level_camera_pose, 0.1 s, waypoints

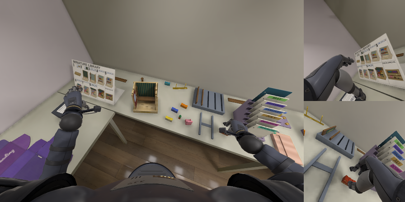R 466 605 251, 11 97 20, 47 -23 85, 20, tips 15 23 124, 15 71 125, 7 44 74, -10 40 66, -22 39 60. L -397 456 375, -27 77 58, 32 64 -69, 96, tips 15 12 123, 21 -106 124, 4 -106 125, -13 -107 122, -28 -104 102. Base. Head 0 52. Camera 671, 0 79 62, 100 0 0
R617651313511597520547477585020t500500500i500500500m500500500r500500500l500500500 L401614344473577558532564431096t500500500i500500500m500500500r500500500l500500500 B500500500 E500500

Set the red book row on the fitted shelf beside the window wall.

R619651312511597520547477585019 L401614344473576559532565431096 E501499
